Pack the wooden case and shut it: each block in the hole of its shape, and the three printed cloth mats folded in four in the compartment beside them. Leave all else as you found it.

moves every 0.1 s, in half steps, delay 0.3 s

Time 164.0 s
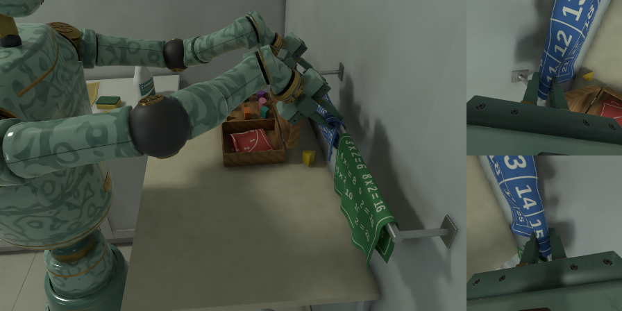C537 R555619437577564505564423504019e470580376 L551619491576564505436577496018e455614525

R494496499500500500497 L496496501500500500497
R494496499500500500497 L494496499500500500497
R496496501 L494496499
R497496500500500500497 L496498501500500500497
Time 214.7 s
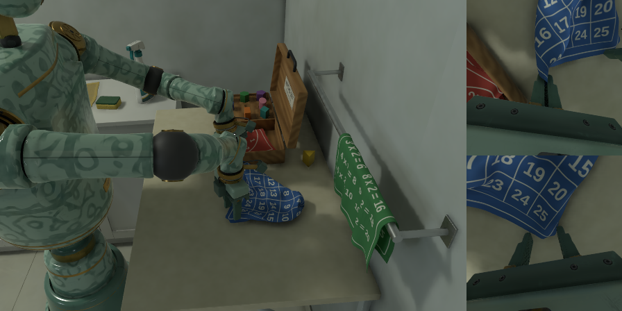C537 R494697446500600500548500412044e470603389 L497691487519597483434500425003e431641542

R500510500
R500508500
hold
R500504500500500500497 L500500500
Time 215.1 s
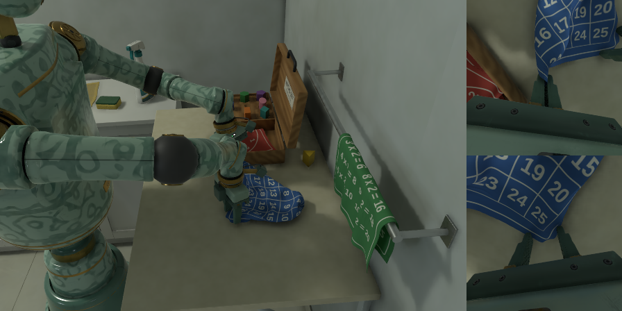C537 R494701446500600500549500413044e470606390 L497691487519597483434500425003e431641542

hold
hold
hold
hold
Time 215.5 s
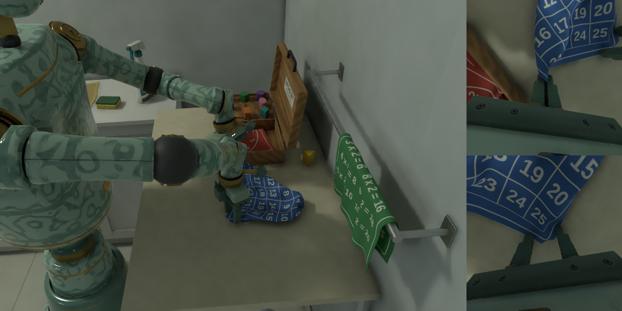C537 R494701446500600500549500413041e470607390 L497691487519597483434500425003e431641542

R497504500500500500493
R497502500500500500490
R497502500501500502492
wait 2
R498502501500500500493
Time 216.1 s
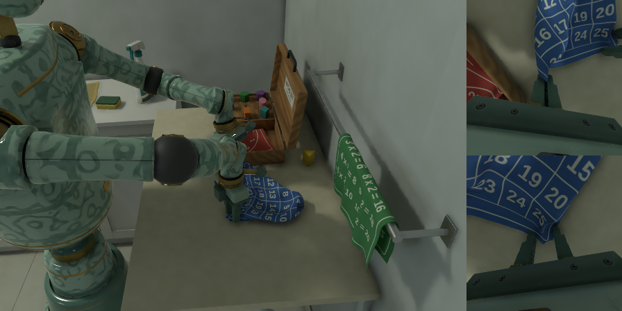C537 R494701446500600500549499413027e470607390 L497691487519597483434500425003e431641542

hold
hold
R497502500500500500493
hold
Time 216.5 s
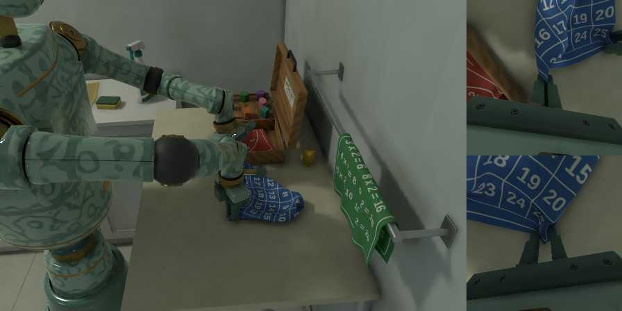C537 R494701446500600500549500413020e470607390 L497691487519597483434500425003e431641542

hold
R499502498500500500493
R499502498500500500493
hold
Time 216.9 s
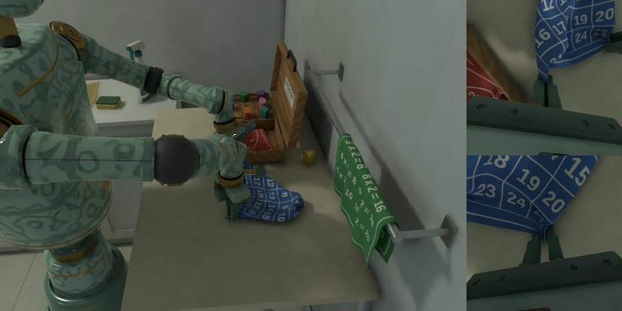C537 R494701446500600500549500413013e470607390 L497691487519597483434500425003e431641542

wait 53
R499498496 L499496498
R500492493500498500500 L500494497
R502484489503496498495 L499490496
R504476485504494495500 L500488493
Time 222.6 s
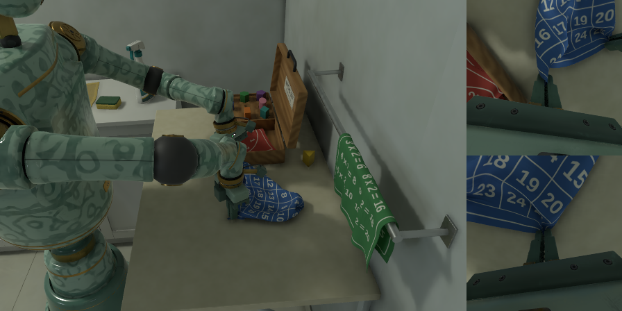C537 R494701446500600500549500413004e470607390 L497691487519597483434500425003e431641542

R506468481503492493500e506468474 L500484490
R507464478504490495500e504464468 L499480488
R508462477504488495500 L501478487
R511460478504488495500 L504474488
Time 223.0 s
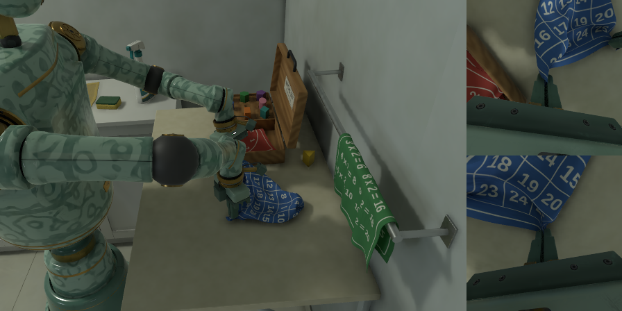C537 R495697443503600502552500415002e471604386 L497689486519597483434500425003e432641542

R512456479504490495500 L506468488500502500500
R515452480505490494500 L511464488500504500500
R519448479505490494500 L514458488500504500500
R521448481505490494500 L515456487500504500500
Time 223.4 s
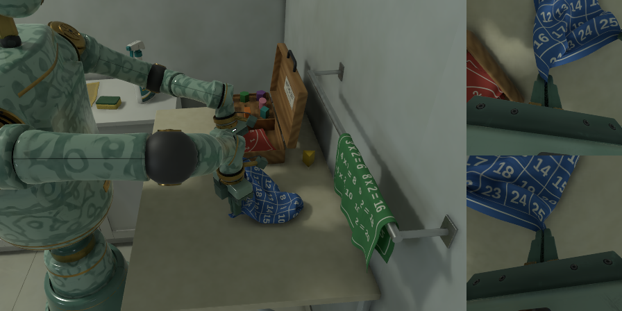C537 R497688438507600505559500419002e471597379 L498683484519597483434500425003e434639541

R521448481505488494500 L517454486500504500500
R521446481505488494500 L515454487500504500500e523482484
R521446481505490494500 L515454487500504500500
R521446481505490494500 L517454486500504500500
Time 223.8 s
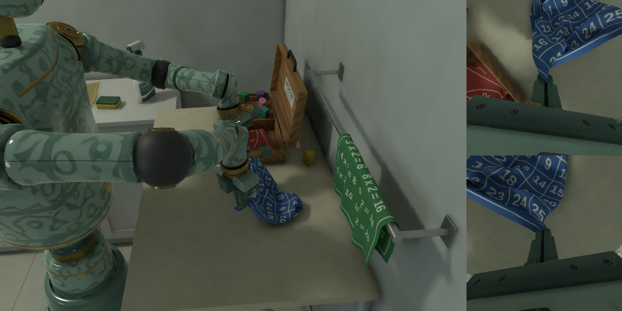C537 R502677434511599511565501424002e471590370 L501674481519597482432500427003e439635539

R521448481505490494500 L518454487500504500500
R523446481505490494500 L517452486499504498500
R523446481504488495500e489474478 L518452487499504498500
R524446486504488495500e490476482 L519452489499506498500
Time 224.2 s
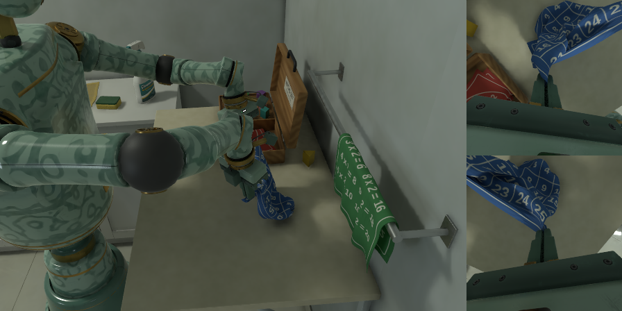C537 R506665430515598516571501430002e469585362 L505664478518597482430500429003e444630536

R525448487504490495500e492486481 L520450491498506497500
R527448486505490497500 L523450491498504497500
R528448488505490497500 L524450493498504497500
R530446487503490498500 L525448490495506496500
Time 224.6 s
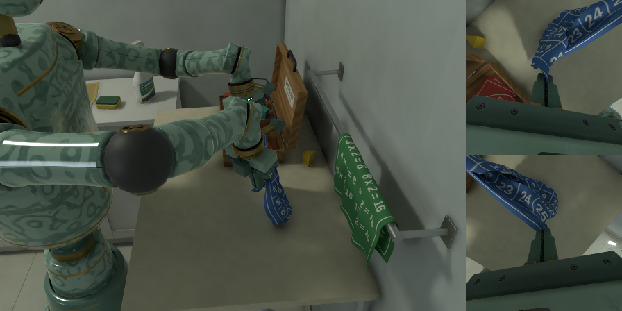C537 R512653426517596521577500436002e466580356 L510654475518596480427500432003e449623533

R528448488502490496500 L523448491495506496500
R526448489504490495500 L524448493497504495500
R525454490503492498500 L521454492497504495500
R520460491503492498500 L518462495498504497500
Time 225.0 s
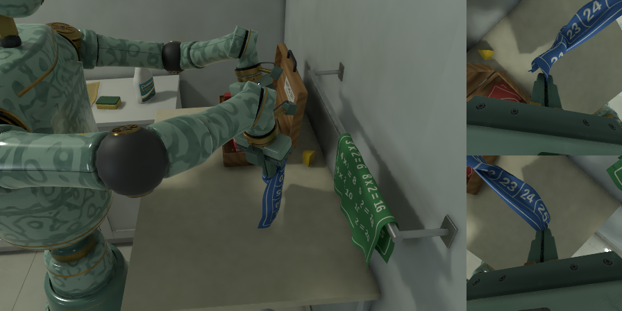C537 R518642423517595525582500442002e465578353 L515643473520595477424499435003e453617530

R514472495 L514472495
R508482494502498499500 L508482497499502498500
R503490498 L502490499
hold
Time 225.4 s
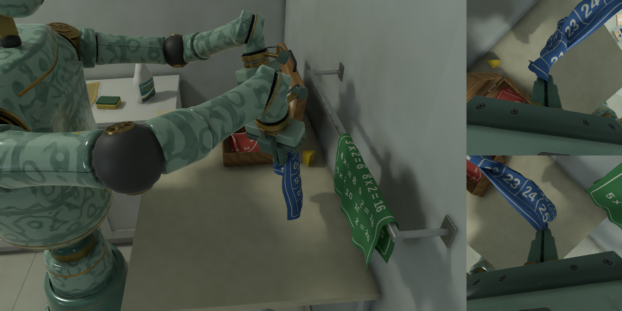C537 R523633421518594529585500448002e464577352 L520634472521594474422500437003e456611526

R498498501499498498500
hold
hold
R499500498
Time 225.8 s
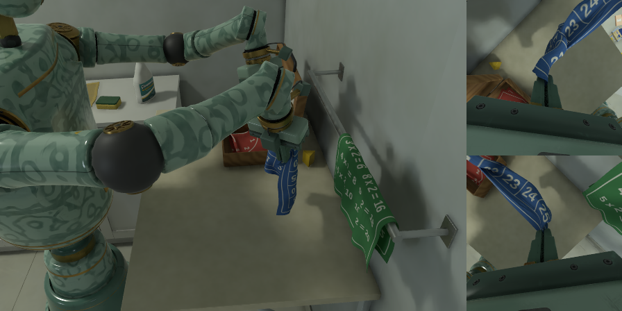C537 R524631421518594529585500448002e464576352 L521632471521594474422500437003e457609525

hold
hold
hold
hold
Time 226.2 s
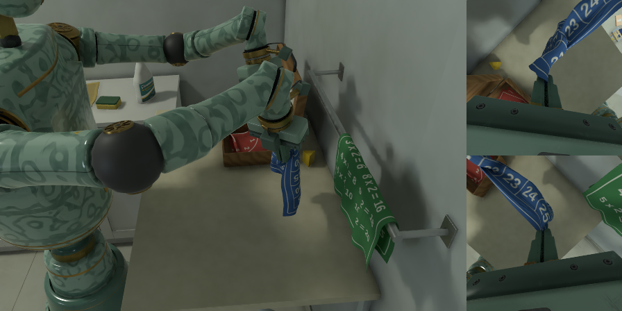C537 R524631421518594529586500449002e464576352 L521632471522594474422500437003e457609526

hold
hold
hold
hold
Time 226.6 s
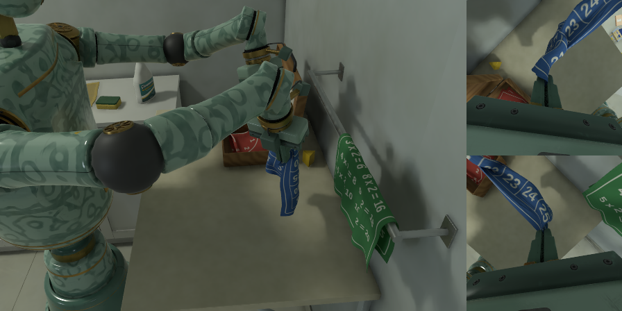C537 R524631421518594529586500449002e464576352 L521632471522594474422500437003e456609526

hold
hold
hold
hold
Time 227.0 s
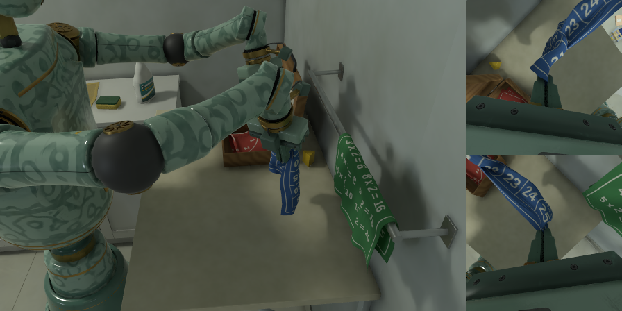C537 R524631421518594529586500449002e464576352 L521632471522594474422500437003e456609526

hold
hold
hold
hold
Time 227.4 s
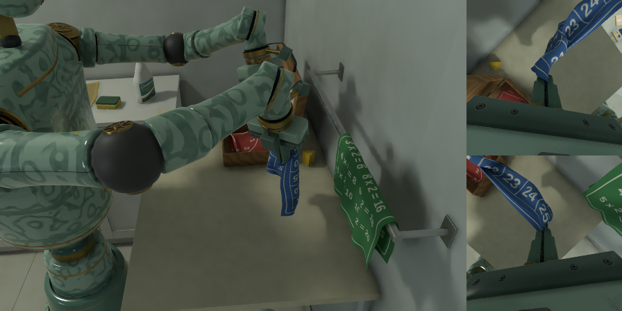C537 R524631421518594529586500449002e464576352 L521632471522594474422500437003e456609526

hold
hold
hold
hold
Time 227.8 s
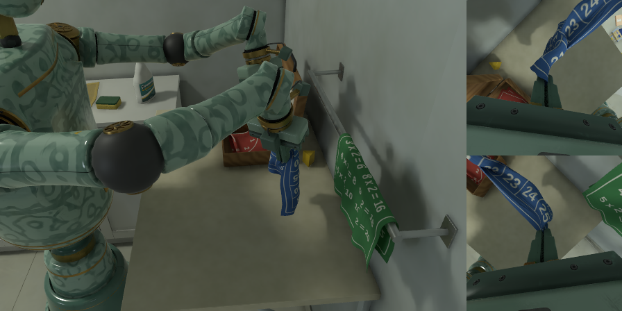C537 R524631421518594529586500449002e464576352 L521632471522594474422500437003e456609526

hold
hold
hold
hold
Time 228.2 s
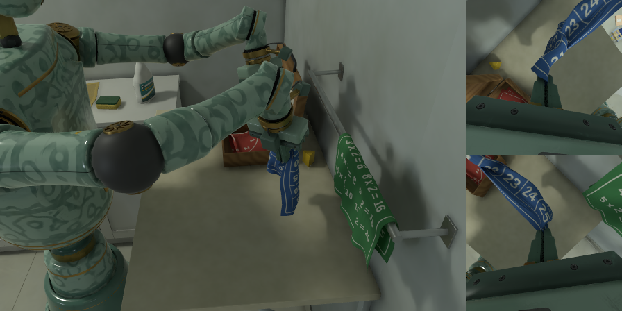C537 R524631421518594529586500449002e464576352 L521632471522594474422500437003e456609526

R500504500 L500504500
R500510500 L500510500
R498520501 L500520500497500500500
R497528500502500499500 L498528501
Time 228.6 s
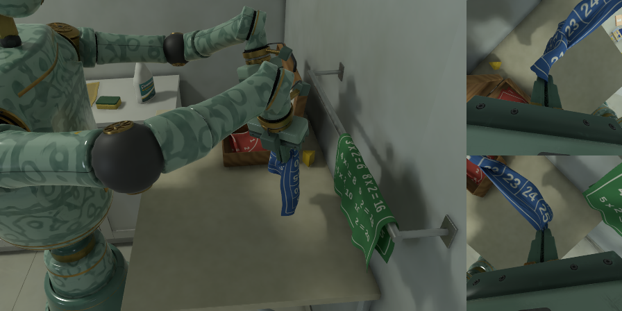C537 R524631421518594529586500449002e464576352 L521632471522594474422500437003e456609526

R499534498 L498534501499498498500
R497538500503500498500e501516494 L497538500498498497500e490536502
R494542499 L496540501e487538502
R492540499502500499500 L493540500497500500500
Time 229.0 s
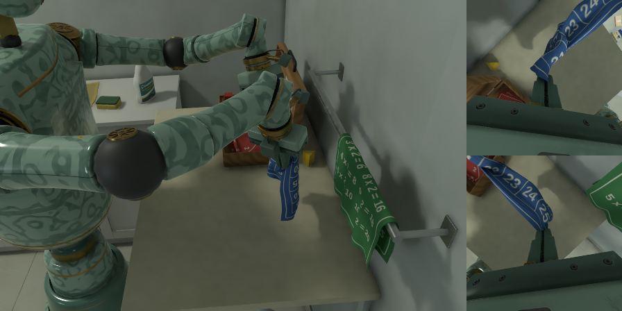C537 R524636421518594530586500448002e464579352 L521637471522594473422500437003e456613526

R486536498503500498500 L486536500
R479532498 L480532499498500497500
R472530498502500499500 L474530498
R467528499 L468530500499500498500
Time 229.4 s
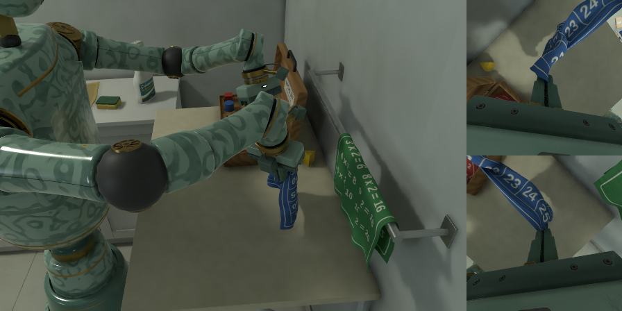C537 R523646421519593532586500448002e465583350 L520646471523593471422500437003e453620526

R467528499502500499500 L467528499497500500500
R467528499 L467526499
R466528497503498500500 L467528499499500498500
R466528497 L467530499
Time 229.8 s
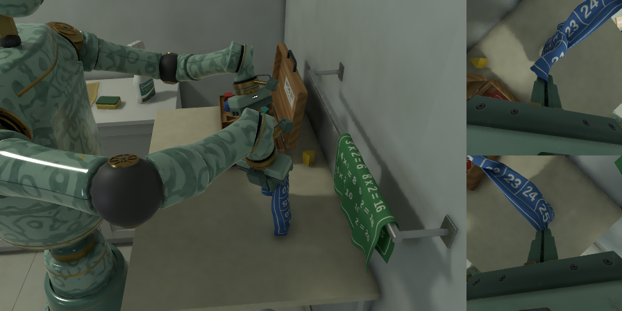C537 R517652420520592533585500448002e463586346 L514653471525592470422500437003e449626530

R466528497502500499500 L467528499
R467528499 L467526499
R467528499 L467528499
R466528497e495506489 L467528499
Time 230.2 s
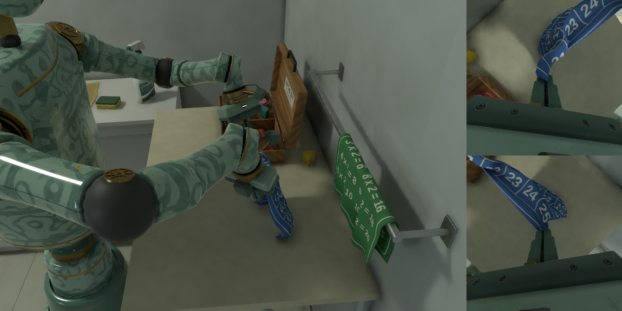C537 R510659420521592535586500449002e461588342 L507660470526592469422501437003e444632534

R466528497e495502493 L467528499
R467526499e497508495 L467528499
R464526498 L466526497497500500500
R464528498 L466530500
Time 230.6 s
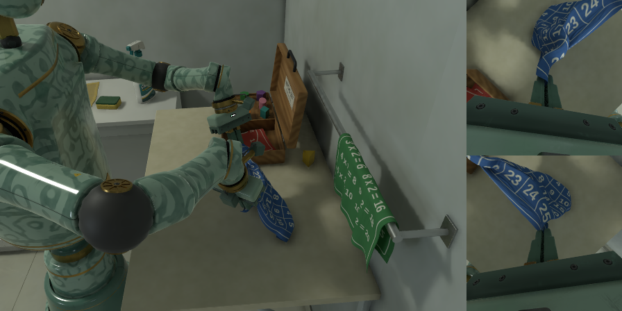C537 R503665419521591535586500448002e460591340 L500666470525592469422500437003e440636537

R467528499 L468528500500500500500
R466528497 L467528499
R466528497 L466528497
R466528497 L467528499e473522504
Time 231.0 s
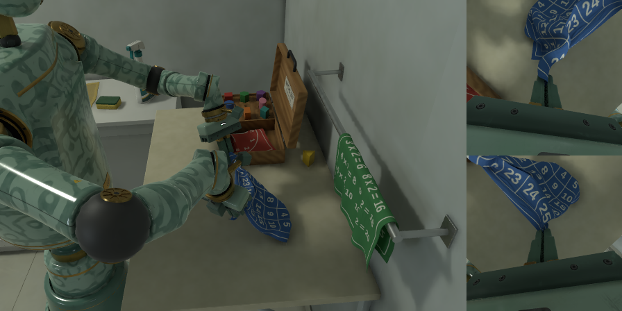C537 R496672419521591535586500448002e459593338 L492673470526591468422500437003e434640540

R467528499 L468528500
R469528497498500501500 L469526497
R469526497 L469526497501500502500
R471526496 L470528499
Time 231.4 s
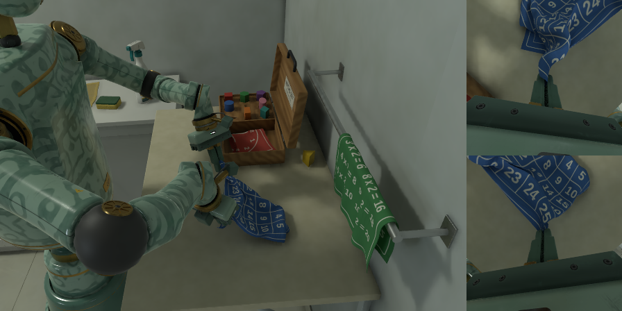C537 R489678418521591535586500448002e458597336 L485679469526591468422500437003e428644541

R472528498498500501500 L473528500
R472528498 L472528498501500502500
R470526499498498501500 L472526498
R472526498498498501500 L473526500503500500500
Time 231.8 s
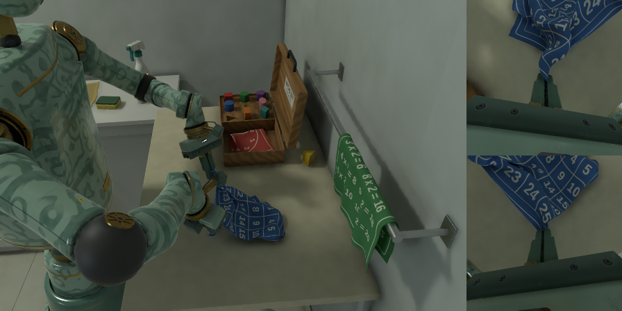C537 R482684418521592534585500448002e457601336 L479685469525592469422500437003e423648542

R472526498498500501500 L472526498
R472526498498500501500 L472526498501500502500
R473522497497500502500 L473524500502498503500
R473520497 L473522500
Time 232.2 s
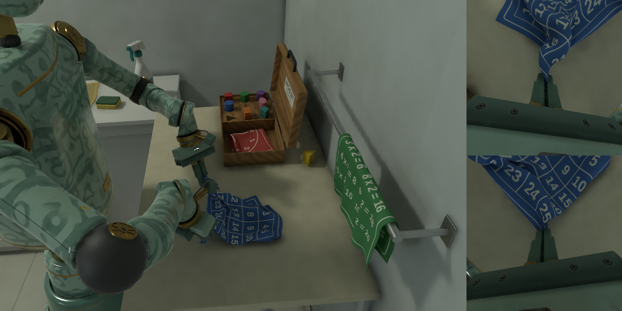C537 R476690418520592533586500449002e456606335 L473691468524592470422500437003e419650543

R474518498497500502500 L474518498503500500500
R476516500 L477514499504500502500
R480512499497500500500e503506505 L480512499
R482510498497500500500 L483510500501500502500
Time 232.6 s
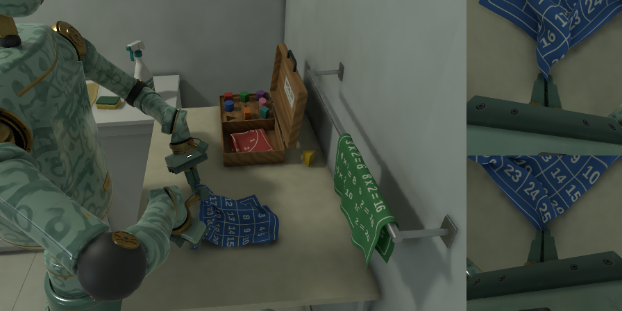C537 R470696417519593531586500448002e456610336 L467697468523593471422500437003e415653543

R487506499497500502500 L487508499
R492504499 L493504500501500502500
L496502501
R497502500
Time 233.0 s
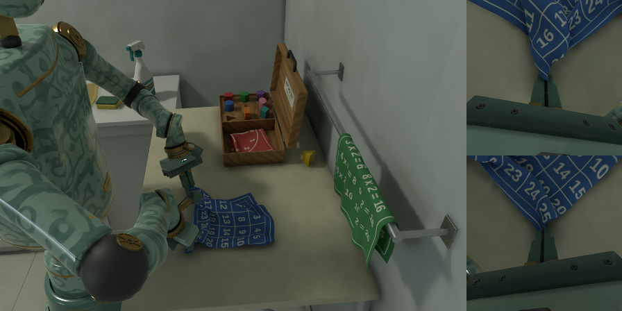C537 R466698417518594530586500448002e456612336 L463699467522594473422500437003e413654543

hold
hold
R499502498498498501500 L498498501503500500500
R498502497495498503500 L498500501504500502500
R497502495492500506500 L497500502506500505500
